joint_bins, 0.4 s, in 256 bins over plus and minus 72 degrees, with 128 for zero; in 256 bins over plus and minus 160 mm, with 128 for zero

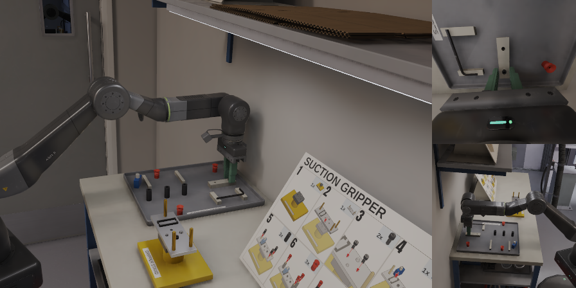R joints 20 63 27 0 90 0, 718 -307 32, 0 0 -100, 34 94 0, 24. Torso joints 333. Base. Camera -212 -1095 644, 68 63 -38, 69 -72 6

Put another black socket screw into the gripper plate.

128 128 129 128 127 128 2 128 128 128 128
